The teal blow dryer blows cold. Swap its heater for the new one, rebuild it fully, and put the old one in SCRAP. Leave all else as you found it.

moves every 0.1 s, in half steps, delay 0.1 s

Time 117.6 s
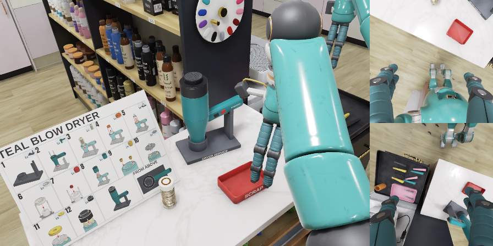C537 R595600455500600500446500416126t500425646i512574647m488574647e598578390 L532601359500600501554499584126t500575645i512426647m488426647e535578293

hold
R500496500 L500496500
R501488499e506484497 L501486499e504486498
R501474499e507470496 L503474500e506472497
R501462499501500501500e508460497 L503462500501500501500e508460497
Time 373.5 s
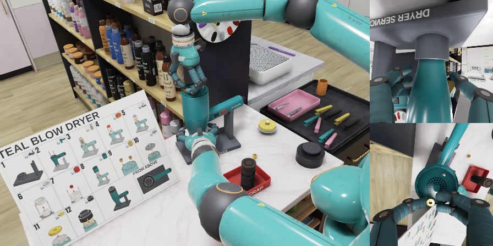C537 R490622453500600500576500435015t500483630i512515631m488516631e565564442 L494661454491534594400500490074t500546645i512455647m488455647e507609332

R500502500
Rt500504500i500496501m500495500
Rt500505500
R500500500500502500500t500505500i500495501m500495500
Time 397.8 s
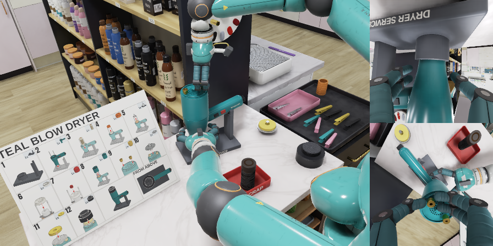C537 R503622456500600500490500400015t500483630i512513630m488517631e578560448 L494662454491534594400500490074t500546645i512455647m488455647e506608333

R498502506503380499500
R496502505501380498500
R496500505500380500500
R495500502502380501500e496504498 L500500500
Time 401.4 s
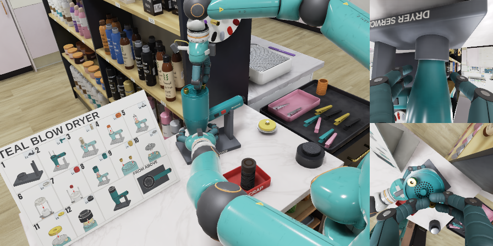C537 R501622457500600500538500593003t500489629i512505627m488514631e576566448 L494662454491534594400500490074t500546645i512455647m488455647e506608333

R503502503500620500500t500506496i500501501m500491496e505488498
R506502502500620500500t500505497i500502501
R506502500499620502500t500504498i500503502m500492497
R506502500497620501500t500503498m500493497
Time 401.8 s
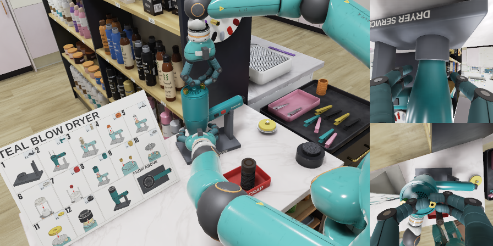C537 R502622458501600500596499529004t500489630i512505628m488514631e576564448 L494662454491534594400500490074t500546645i512455647m488455647e506608333

R506502500498620499500i500502501
R505502498498620499500e505488498
R504502495500620500500t500504498m500492497
R504502495498620499500t500506497i500499499m500491496
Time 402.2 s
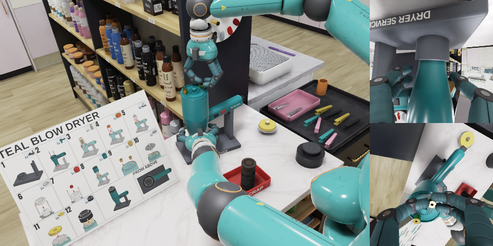C537 R503622458500600500582500443005t500488630i512508629m488514631e577562448 L494662454491534594400500490074t500546645i512455647m488455647e506609333

R502502494497620501500i500498499
R500502494499620502500
R500502494498620499500e500486496
R499502493498620499500
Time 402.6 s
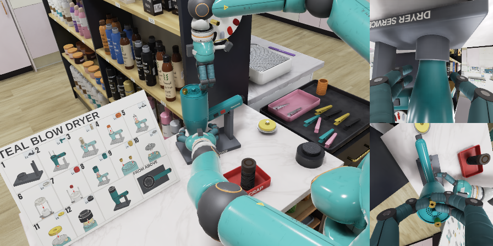C537 R504622457500600500519500402005t500488630i512507628m488514631e579561448 L494662454491534594400500490074t500546645i512455647m488455647e506609333

R496502494498620499500
R496502494497620501500
R495502496497620501500t500505497i500501500
R494502498498612499500
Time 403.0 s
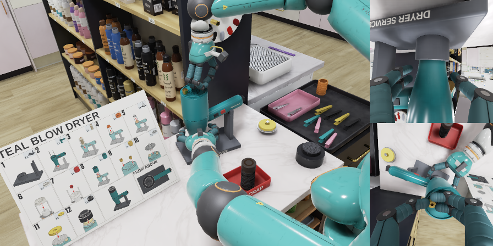C537 R503622455500600500435500424004t500488630i512506628m488514631e578558447 L494662454491534594400500490074t500546645i512455647m488455647e506608333

R494502498500570500500m500492496e492490493
R498502499500526500500
Rt500506497i500499500m500491496
R499502502t500504498i500501500m500492496
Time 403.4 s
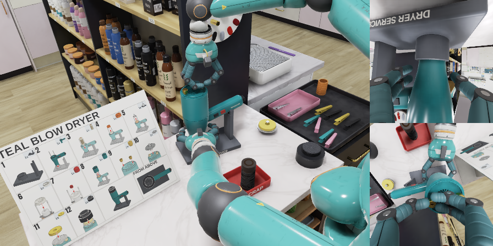C537 R503622455500600500402500478005t500488630i512507628m488514631e577556446 L494662454491534594400500490074t500546645i512455647m488455647e506609332

Rt500503498m500494497
R499502502500498500500t500501499i500501500m500498499
R500502500500490500500t500499500m500501500
R501500503500448500500t500498500i500502500m500503500
R503500503502404501500t500496500i500503500m500504500
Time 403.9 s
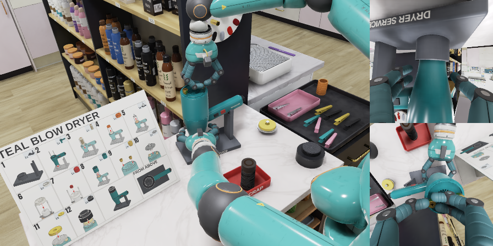C537 R503622455500600500403500476006t500488629i512508628m488514631e577557446 L494662454491534594400500490074t500546645i512455647m488455647e506609332

R505500504502384501500i500504500
R505500504503382499500m500501500
R501500507503380499500t500499500i500504501m500499500
R501500507501380498500i500503502
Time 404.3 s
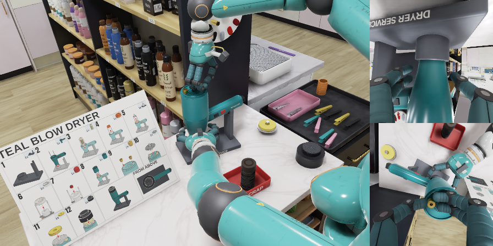C537 R503622455500600500448500415013t500484629i512511628m488517631e578559447 L494662454491534594400500490074t500546645i512455647m488455647e506609332

R500500506500380500500i500503502e499504502
R498500506502380501500
R498500506502380501500
R498500506503380499500
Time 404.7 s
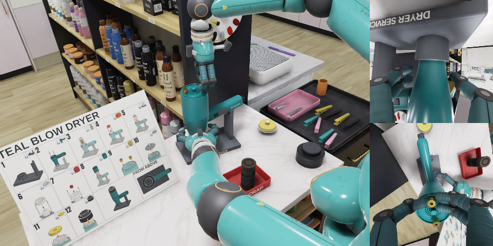C537 R503622457500600500534500406014t500484629i512514630m488516631e578561448 L494662454491534594400500490074t500546645i512455647m488455647e506608333

R497500503503380499500i500501500
R493500501502380501500
R493500501500380500500
R494500500503380499500m500499499e493504497
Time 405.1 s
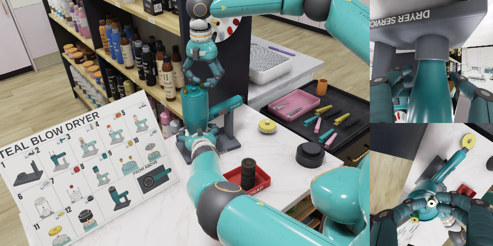C537 R502622458500600500595500467015t500483629i512515630m488516631e577563448 L494662454491534594400500490074t500546645i512455647m488455647e506608333

R494502498503380499500
R494500498502380501500
R497502497500380500500
R497500497500380500500
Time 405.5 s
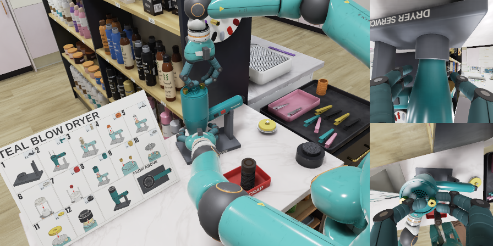C537 R501622457500600500590500544015t500483629i512515630m488515630e576565448 L494662454491534594400500490074t500546645i512455647m488455647e506609332

R498500495503380499500
R499500493502380501500e500500500
R499500493502380501500
R500500496502380501500
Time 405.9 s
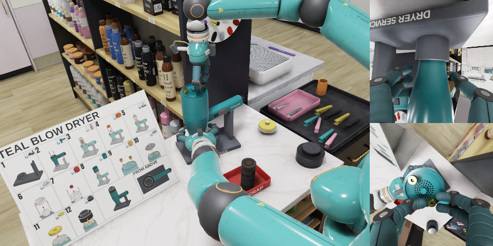C537 R501622456500600500511500599015t500483629i512515630m488515630e575566448 L494662454491534594400500490074t500546645i512455647m488455647e506609332

R504502495503380499500
R504500495503380499500
R504498495501380498500
R505500498501388498500
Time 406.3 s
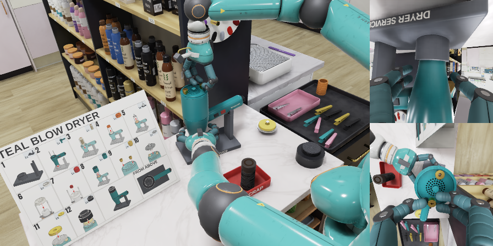C537 R501622455500600500430500571015t500483629i512515630m488515630e576568449 L494662454491534594400500490074t500546645i512455647m488455647e506609332

R503500499500430500500
R502500501500474500500
hold
hold
